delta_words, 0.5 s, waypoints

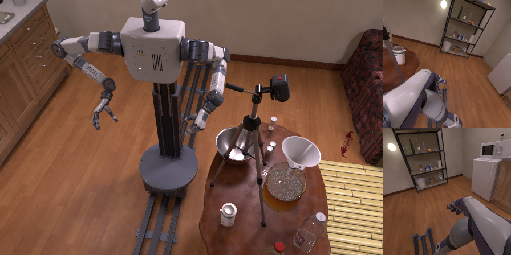R -471 1221 1135, 37 71 -60, -78 -10 -61, 95, tips 15 -8 124, 21 102 125, 4 102 125, -13 102 122, -28 101 104. L -37 1188 1072, -80 60 -2, -5 -3 100, 60, tips 15 5 125, 15 -97 126, 6 -44 74, -10 -40 66, -21 -39 60. Base. Camera 1424, 0 74 67, 100 0 0

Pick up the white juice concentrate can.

R near 1 tipaway 0 close 1t500500500i500499500m500500500l500500500 L near 1 tipaway 0 close 1t500499501i500498499m500500500r500500500l501500501 B531499579
